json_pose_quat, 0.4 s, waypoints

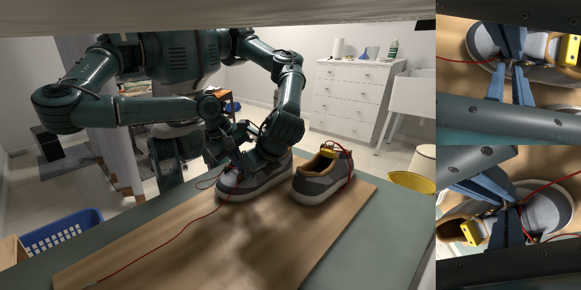R 400 -22 102, 17 39 -90, -6 -91 -41, 3. L 434 -19 96, -54 3 -84, -2 100 5, 13. Base. Camera 832 -354 447, -77 46 -45, 53 85 -6
{"right": {"position": [0.400, -0.022, 0.102], "rotation": [0.205, -0.974, 0.050, -0.079], "gripper": 0.003}, "left": {"position": [0.434, -0.019, 0.096], "rotation": [0.283, 0.019, -0.959, -0.022], "gripper": 0.013}, "base": [0.000, 0.000, 0.000]}

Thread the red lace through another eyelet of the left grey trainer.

{"right": {"rotation": [0.205, -0.974, 0.050, -0.080], "gripper": 0.000}, "left": {"position": [0.435, -0.019, 0.095], "rotation": [0.283, 0.015, -0.959, -0.023], "gripper": 0.000}}
